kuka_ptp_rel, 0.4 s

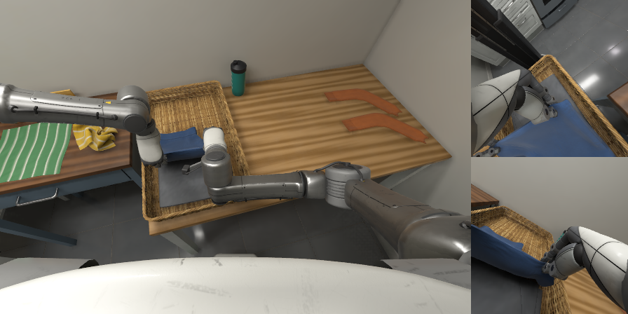R joints 40 16 -82 101 -20 -85 93, 552 91 938, 38 8 -92, 92 7 38, 0, tips 17 39 135, 27 54 136, 8 57 138, -11 52 132. L joints 67 65 -92 121 86 -67 -100, 500 280 937, 38 8 -92, 90 20 39, 0, tips 16 -38 135, 26 -53 135, 7 -54 137, -11 -53 132. Torso joints 862. Base. Head 0 58. Camera 125 2 1546, 53 0 -85, 0 -100 0

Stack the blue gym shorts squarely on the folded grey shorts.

R: PTP_REL {A1 -0.42, A2 0.23, A3 -1.27, A4 0.44, A5 -0.05, A6 -0.59, A7 0.90}
L: PTP_REL {A1 -0.16, A2 -0.28, A3 -1.48, A4 0.60, A5 -0.95, A6 1.14, A7 0.92}
L: GRIP(0.2)
SET_torso({t1 0.8})
